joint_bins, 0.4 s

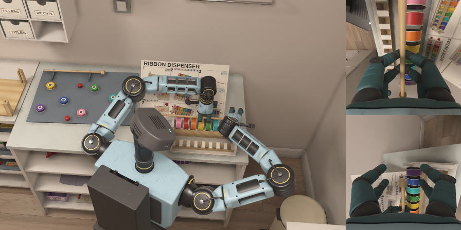R joints 126 56 -117 127 -119 63 62, 539 -178 186, 74 4 -67, -63 -29 -72, 67, tips 19 -42 131, 19 42 131, -19 42 131, -19 -42 131. L joints 112 2 -102 67 -68 89 88, 500 -36 156, 3 2 -100, 91 42 4, 0, tips 18 3 130, 19 -6 130, -19 -6 130, -19 3 131. Torso joints 570. Base. Camera -566 -425 1544, 57 29 -77, 48 -88 2

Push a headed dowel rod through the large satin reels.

117 116 127 121 117 124 139 153 128 128 128 128 128 128 128 128 128 128 128 128 120 101 127 89 127 131 117 1 128 128 128 128 128 128 128 128 128 128 128 128 128 128 128 128
